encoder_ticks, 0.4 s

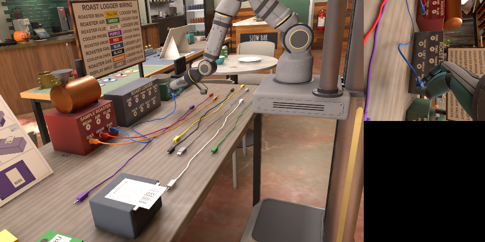R joints -17 38 -2 121 17 -41 -54, 551 78 80, 52 -44 -74, 76 62 17, 3, tips 13 28 104, 13 49 105, 5 37 53. Torso joints 583. Base. Camera -43 1157 448, 43 -82 -37, -90 -43 -8
1852,2483,2021,3428,2242,1584,1436,3,13,28,104,13,49,105,5,37,53,583,0,0,2048

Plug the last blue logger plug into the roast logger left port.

1937,2493,2072,3400,1908,1619,1516,0,14,42,99,15,36,100,5,37,53,583,0,0,2048
